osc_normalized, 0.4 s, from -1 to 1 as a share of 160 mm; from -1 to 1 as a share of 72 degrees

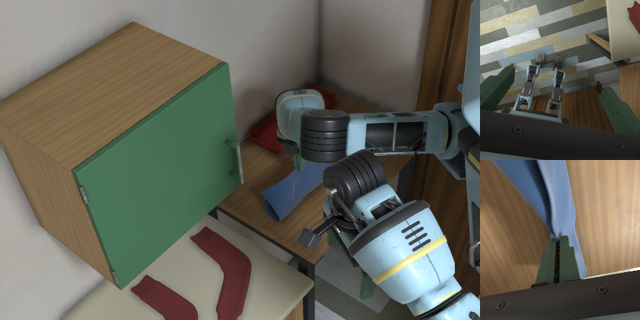R 291 -569 110, -1 -1 -100, -45 89 0, 3. L 431 -31 414, -1 0 -100, 0 -100 0, 110. Base. Camera 747 514 1266, -19 -70 -69, -94 34 -8

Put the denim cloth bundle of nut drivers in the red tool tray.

[-0.070, -0.206, 0.181, -0.016, -0.006, 0.000, 1.00, 0.000, 0.000, 0.000, 0.000, 0.000, 0.000, -1.00, 0.000, 0.000, 0.000]
